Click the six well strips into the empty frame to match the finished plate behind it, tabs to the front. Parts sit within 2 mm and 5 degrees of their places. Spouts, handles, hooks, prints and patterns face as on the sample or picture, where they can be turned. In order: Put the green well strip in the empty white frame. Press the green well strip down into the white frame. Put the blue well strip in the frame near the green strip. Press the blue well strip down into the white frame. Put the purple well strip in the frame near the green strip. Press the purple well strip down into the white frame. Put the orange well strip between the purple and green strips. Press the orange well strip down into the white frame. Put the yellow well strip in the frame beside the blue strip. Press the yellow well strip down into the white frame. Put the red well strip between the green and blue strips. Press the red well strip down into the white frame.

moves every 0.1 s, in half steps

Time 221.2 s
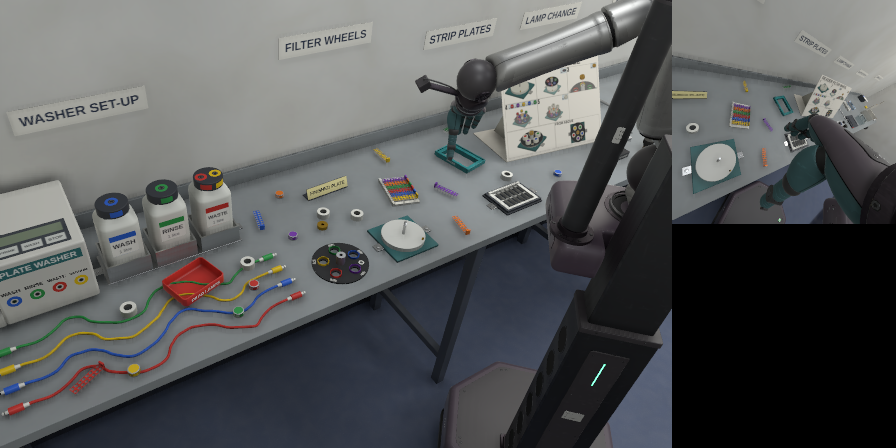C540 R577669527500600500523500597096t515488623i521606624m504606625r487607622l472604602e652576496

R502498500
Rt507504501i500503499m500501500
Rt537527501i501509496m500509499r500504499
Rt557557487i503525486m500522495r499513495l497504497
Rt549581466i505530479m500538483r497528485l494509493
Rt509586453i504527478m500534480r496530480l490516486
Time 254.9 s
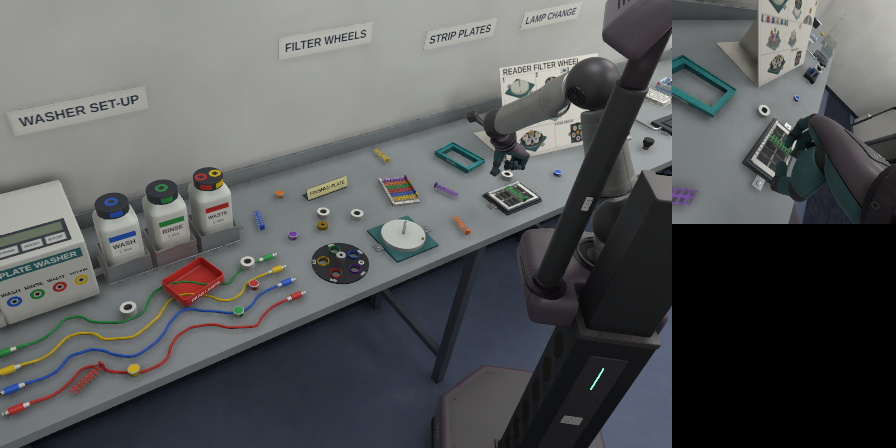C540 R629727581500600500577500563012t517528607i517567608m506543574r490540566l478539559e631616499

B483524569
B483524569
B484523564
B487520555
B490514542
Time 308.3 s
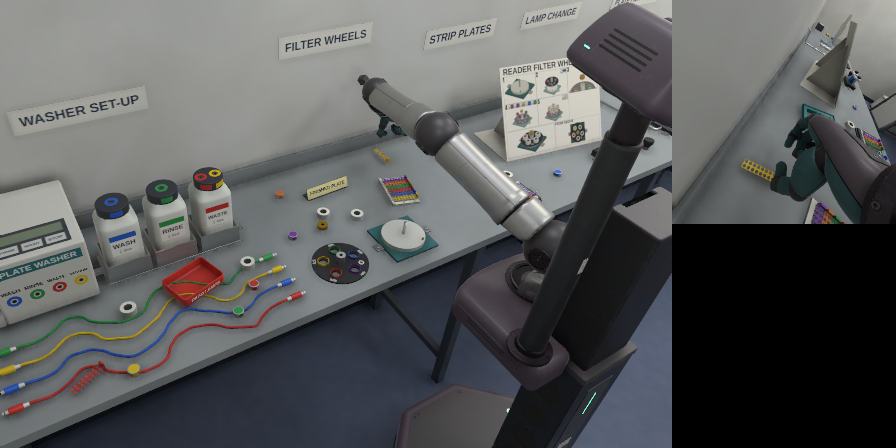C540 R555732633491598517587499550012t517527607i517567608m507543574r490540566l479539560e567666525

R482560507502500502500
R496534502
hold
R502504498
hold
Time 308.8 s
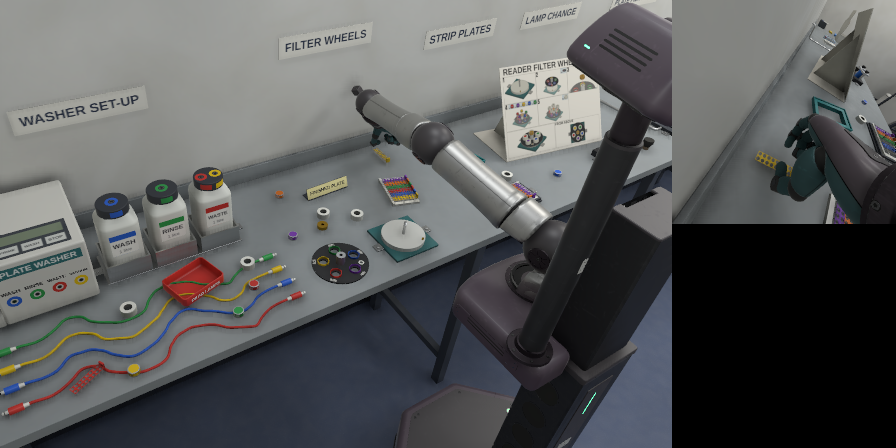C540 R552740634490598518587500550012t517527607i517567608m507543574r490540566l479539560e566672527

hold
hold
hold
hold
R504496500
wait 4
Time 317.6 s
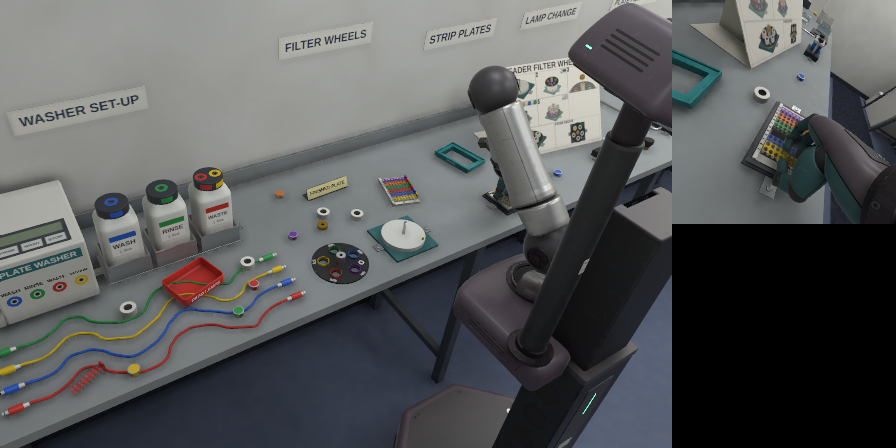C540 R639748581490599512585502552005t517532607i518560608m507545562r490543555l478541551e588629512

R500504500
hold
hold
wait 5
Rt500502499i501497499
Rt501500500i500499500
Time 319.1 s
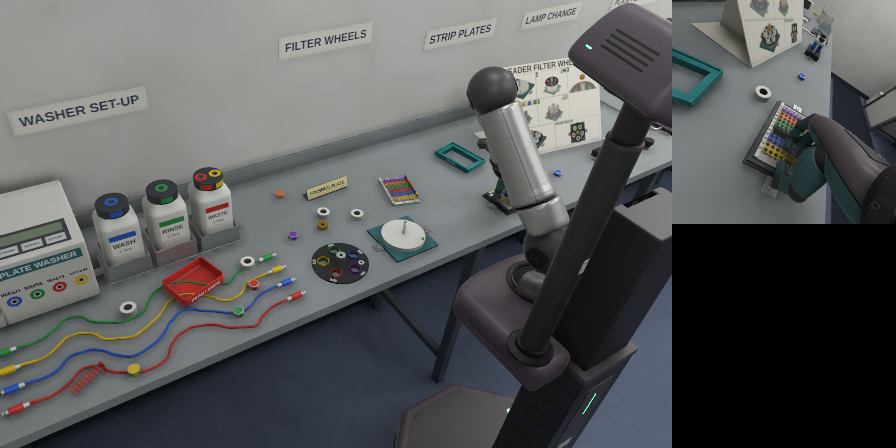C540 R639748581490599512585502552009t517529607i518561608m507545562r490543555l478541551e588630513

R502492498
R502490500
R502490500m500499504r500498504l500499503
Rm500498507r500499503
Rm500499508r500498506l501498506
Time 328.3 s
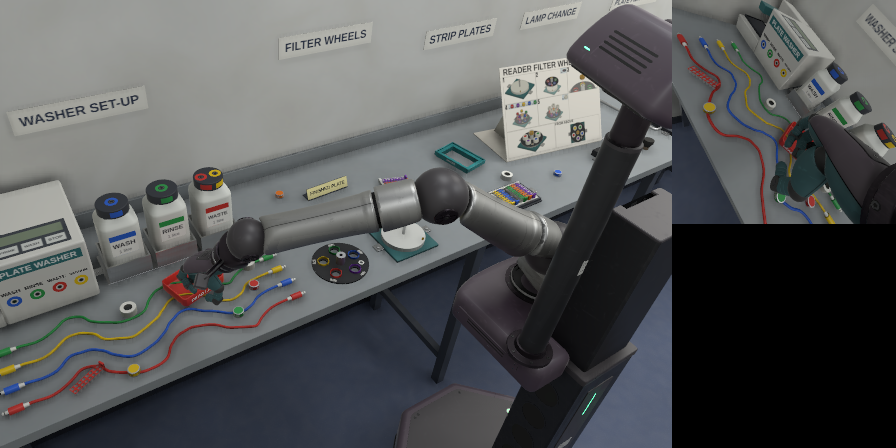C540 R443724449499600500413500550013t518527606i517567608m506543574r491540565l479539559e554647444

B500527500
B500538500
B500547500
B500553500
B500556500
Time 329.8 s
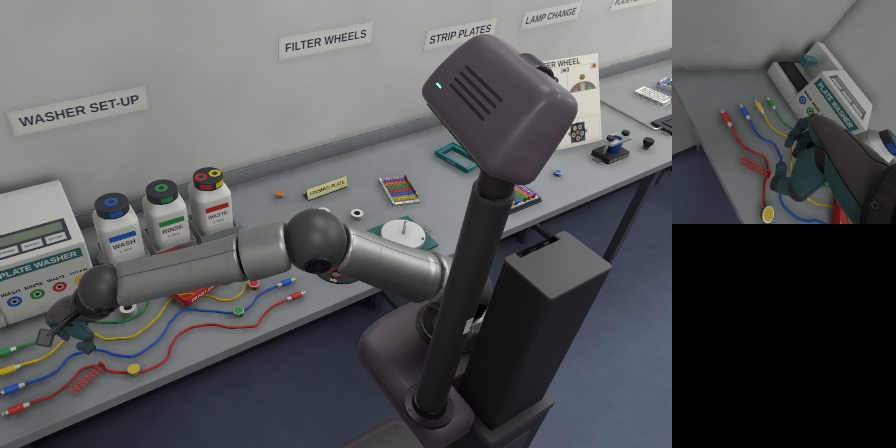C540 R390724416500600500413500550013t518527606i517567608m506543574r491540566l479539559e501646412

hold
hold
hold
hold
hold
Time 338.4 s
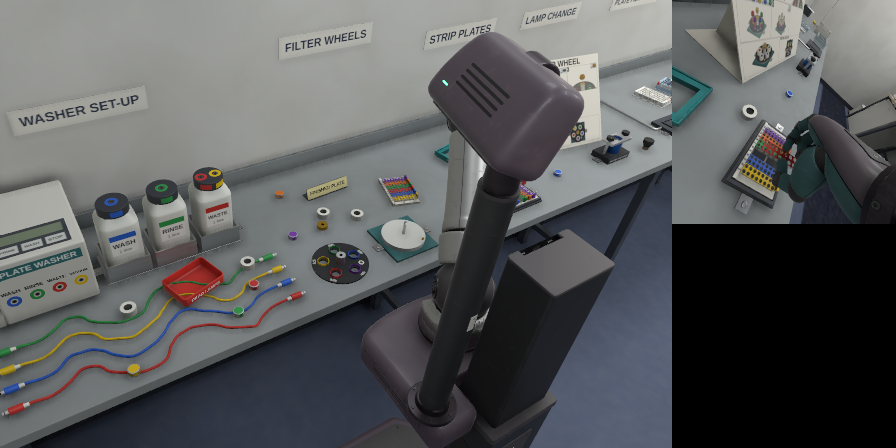C540 R646734585500600500584500554005t518532607i518560608m506545562r490542556l478542551e578642503

R514576503
R504550500
hold
hold
hold
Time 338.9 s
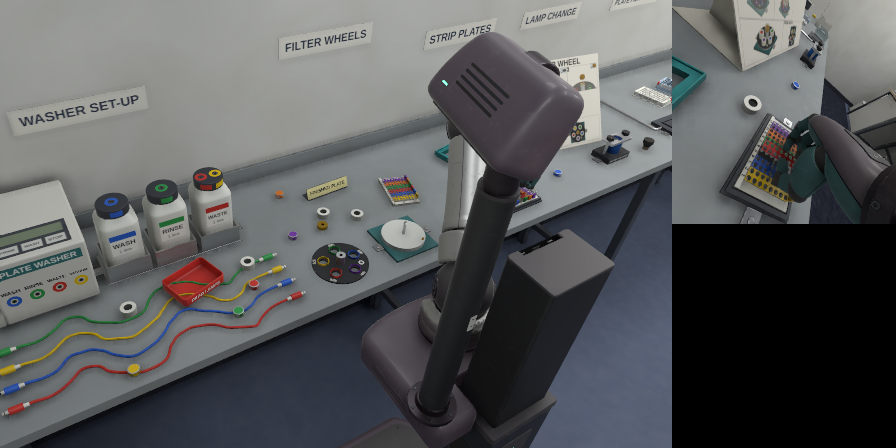C540 R648745586500600500585500553005t518532607i518560608m506545562r490542556l478542551e580648508

hold
hold
hold
R498498496
R496498494
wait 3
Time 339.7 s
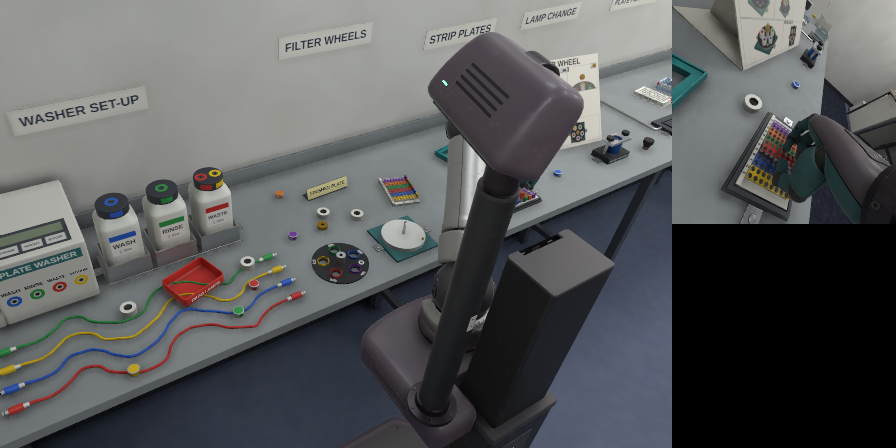C540 R647745585500600500585500553005t518532607i518560608m506545562r490542556l478542551e579648507

hold
R500500496502500504500
R502502496502500506500
R502506496502500506500
R500510498
R500512498
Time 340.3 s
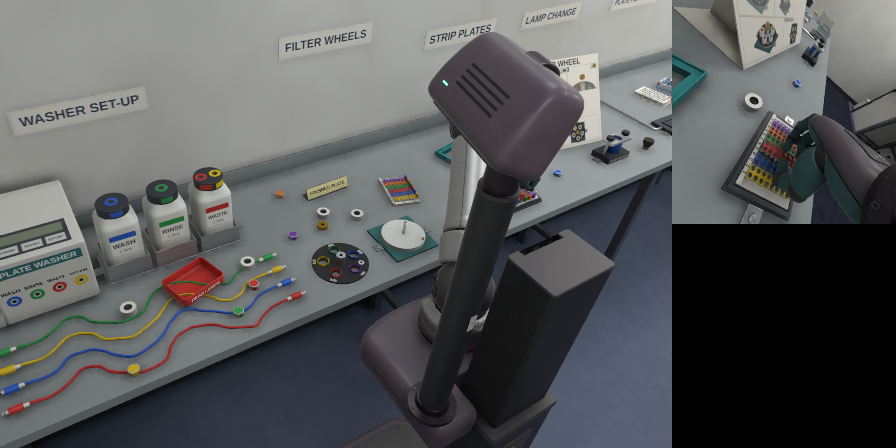C540 R647746585497600501585502553005t518532607i518560608m506545562r490542556l478542551e581648507

R500512498
R500510498
hold
hold
R500500498
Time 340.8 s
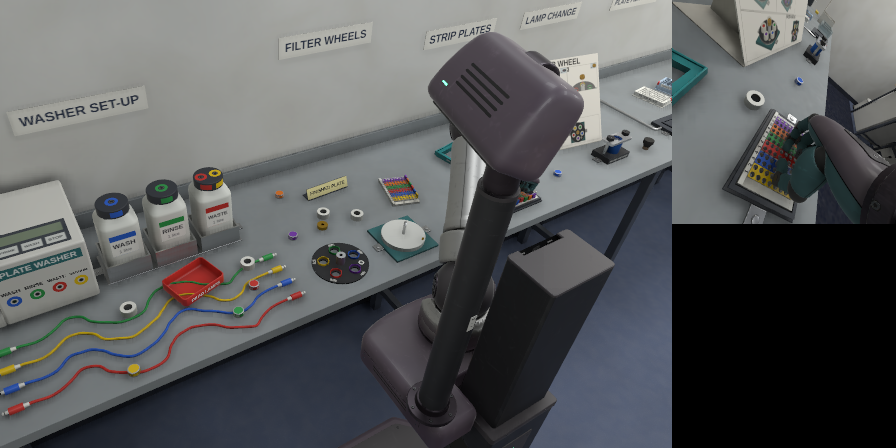C540 R647748585497600501585502553005t518532607i518560608m506545562r490542556l478542551e582649508

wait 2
Rt500503498i501496498
Rt499500500i500499500
Rt500498500i500502500
Rt500497500i500503500
hold
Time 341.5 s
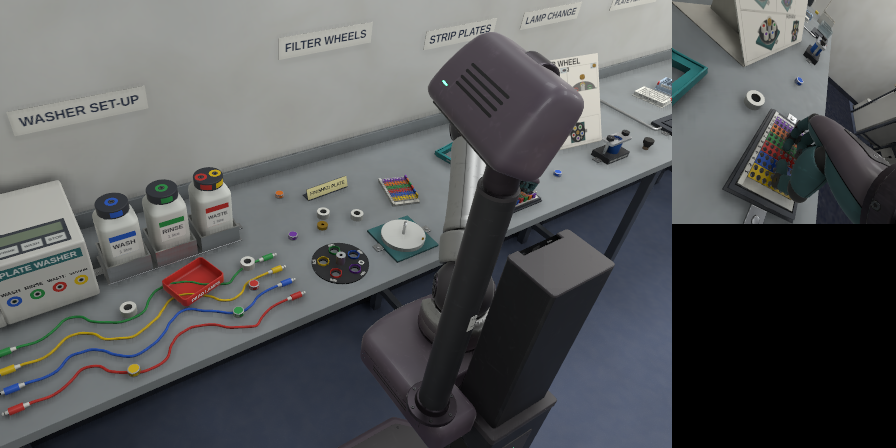C540 R647748585497600501585502553007t517530607i518560608m506545562r490542556l478542551e581649508

Rt501500500
R500496498500500498500t500501500i499502501
R498492498500500492500
R498490500499500490500
Ri500501500m500499502r500499502l500499501
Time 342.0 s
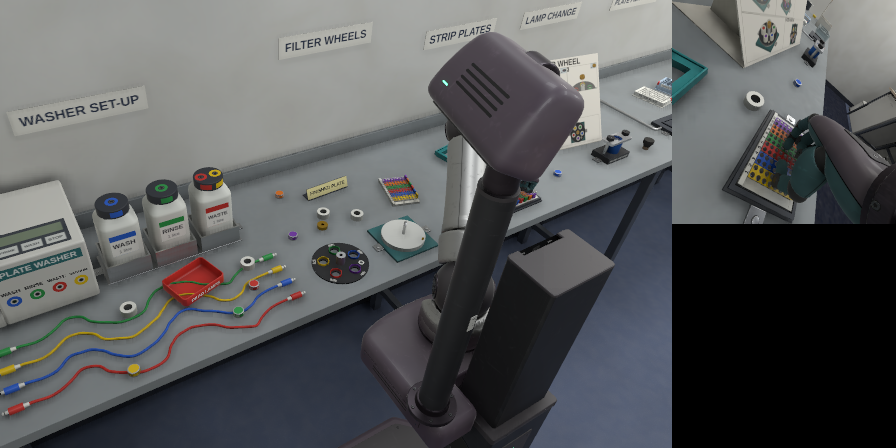C540 R647748585501600501585499553009t518530607i518563609m506545562r490542556l478542551e579649508

Rm500498507r500499504l500499504
Rm500498507r500497504l500499503
Rm500499507r500499506l501499505
Rm500500505l500500503
Rt500505500i501494500m500501504r500501505l501499505
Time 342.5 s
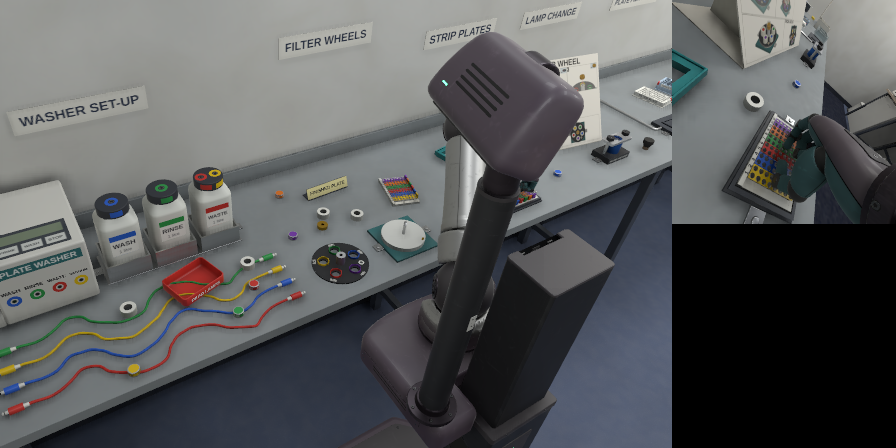C540 R647747585501600501585498553008t518530607i518564608m506543572r490540563l478540557e578650508

hold
Ri501494499r500500502
Ri501494499
Rt500501500i500495500
Rt500502500i500495500
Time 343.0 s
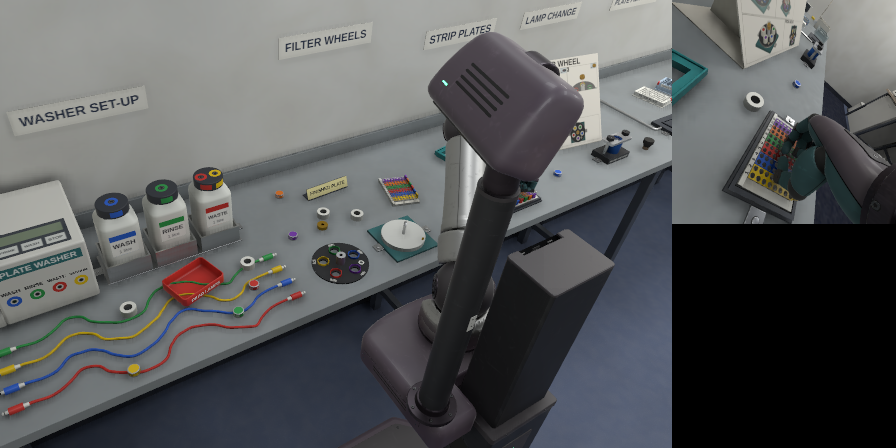C540 R647747585501600501585498553000t518536607i519554608m506544574r490540566l479539560e578650508

Rt500503500
Rt500504499
Rt500505500
Rt500505500
Rt500500499i500499499
Rt501502498i501496498m500500499r500500498l500500498
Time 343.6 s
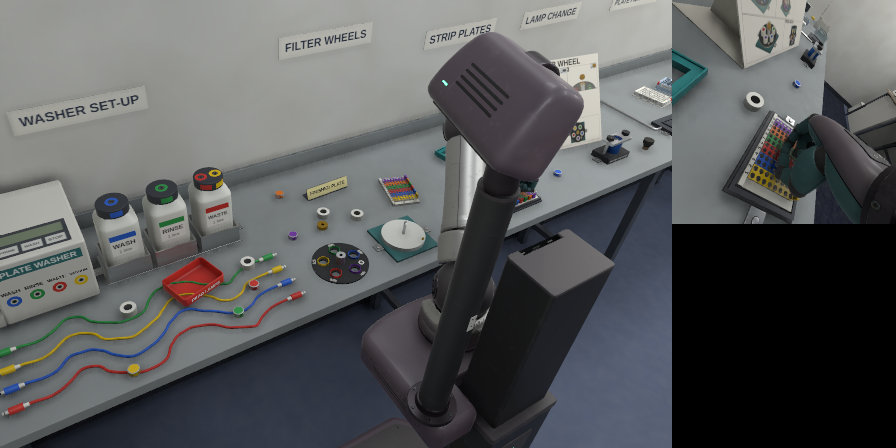C540 R647747585501600501585498553000t517540607i519552608m507544574r490540566l479539560e578650508

Rm500500497r500500497l500500497
R500504498t500502499r500500497
R500510498m500500497r500500497l500501498
R500516498m500500497r500501498l500501498
R498516498r500501498
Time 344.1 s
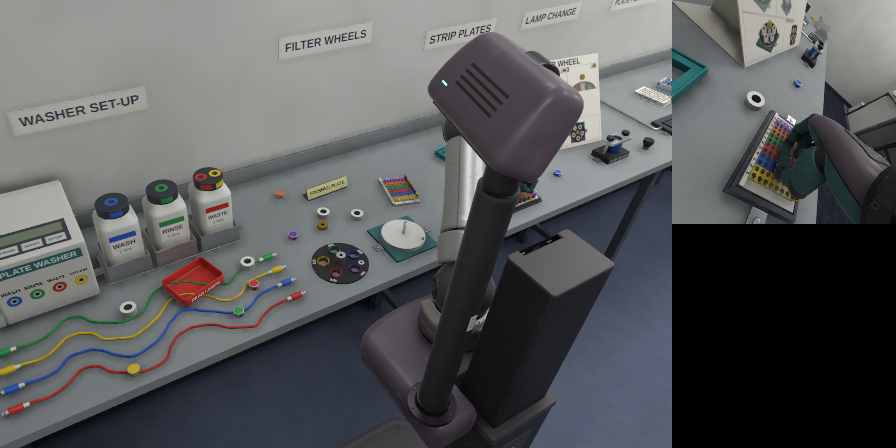C540 R647748586502600501585498553000t517539606i520551607m507544569r490541562l478540556e578650509

R498520496t501505498i501495498
R498526496t501508496i501493496m500500498r500501498l500500498
Rm500500497r500500497
Rm500500497r500500497l501501498
Rm500500497r499501497l501501498
Rl500501498
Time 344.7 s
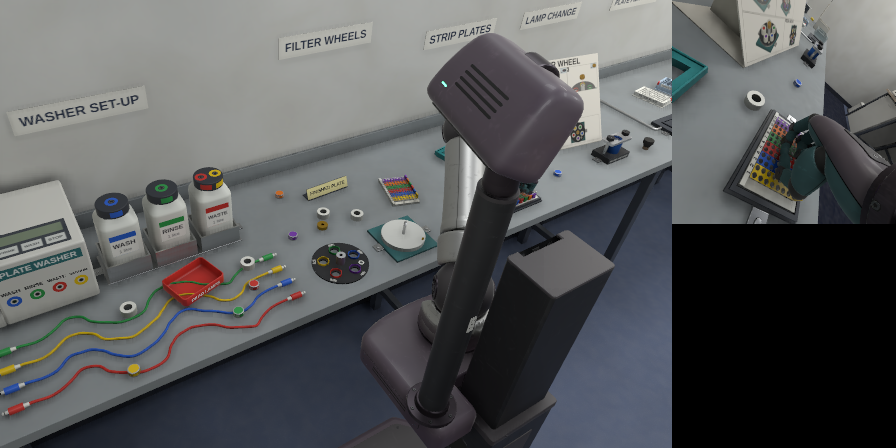C540 R647749585502600502585497553000t517540605i521549606m507544565r490542557l479541552e578651509

hold
Rm500501498r500501499
R498516498t501506498i499496498m500501500r500501500
R498508498t500497501i498504501m500500504r500499504l500500502
R500500496t500488502i498515502m500500506r500498508l501497505
R502492494t500487501i498517502m500499509r500499505l500498504
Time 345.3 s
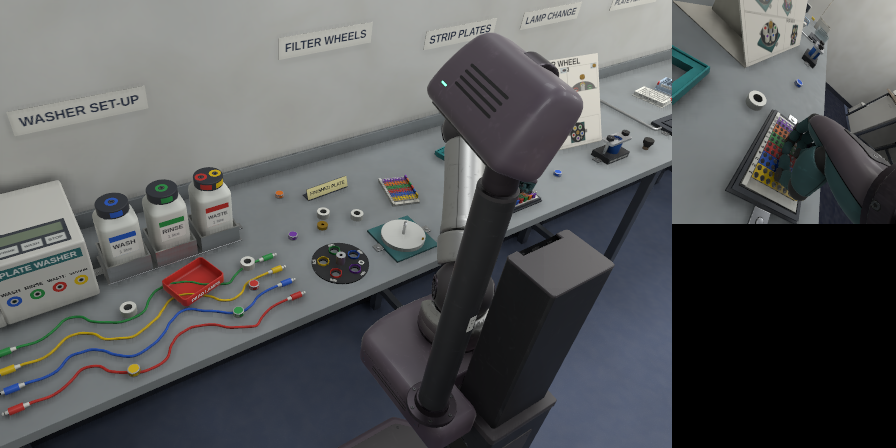C540 R647749586501600501585498553001t517535604i519556605m507544568r490541562l478539555e578651509

R502478496t500485503i497521503r500500502
R502466496t500488502i497516501m500499505r500500502l500500502
R502442494t500496501i499505500
R503418490i500498500r500500502
R509402483r500500502l501500502
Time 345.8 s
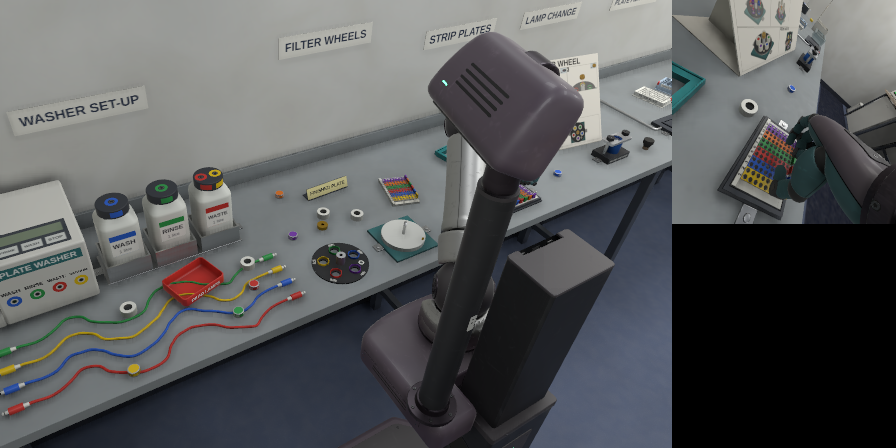C540 R648739585501600501585498553020t517523607i517572608m507543575r490541565l478539558e578646506

R515396473t500501500
R516408471i500499500r500499501
R515428473
R509454481
hold
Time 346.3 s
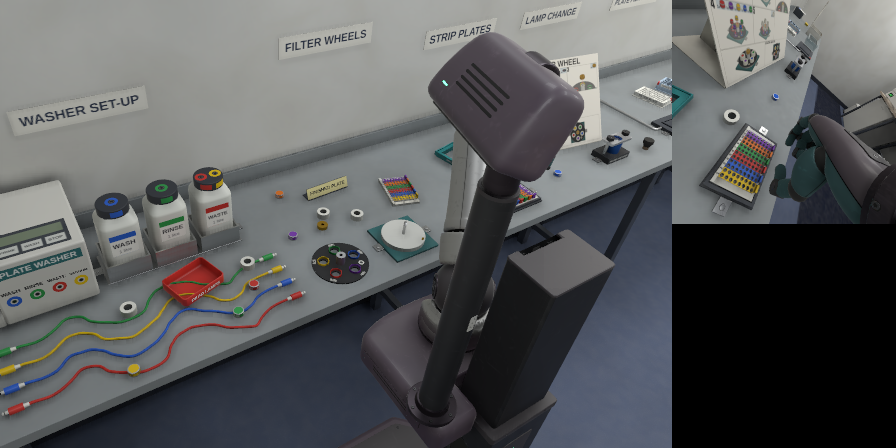C540 R651723580501600501585498553018t517524607i517570608m507543575r490540566l479539559e579636499

hold
hold
hold
hold
hold
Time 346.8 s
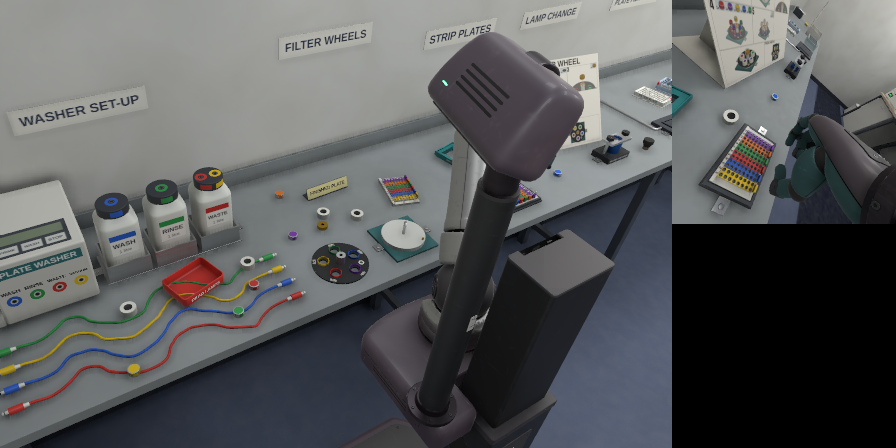C540 R651723580501600501585498553018t517524607i517570608m507543575r490540566l479539559e579636498

hold
hold
hold
hold
hold
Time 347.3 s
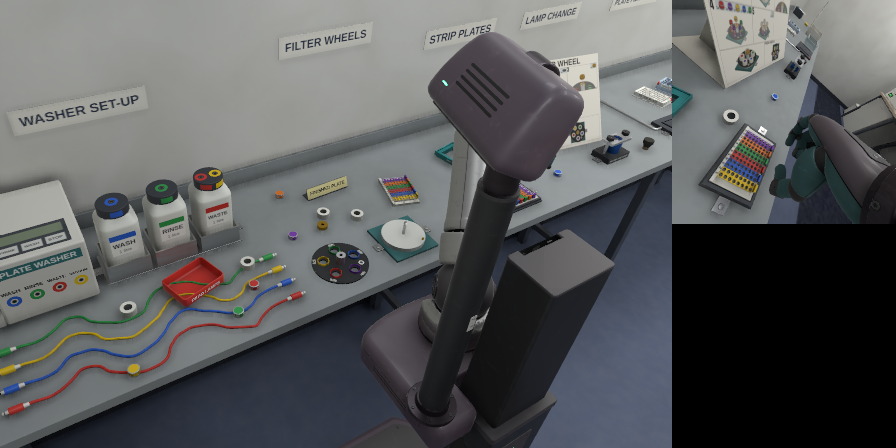C540 R651723580501600501585498553018t517524607i517570608m507543575r490540566l479539559e579636498

done
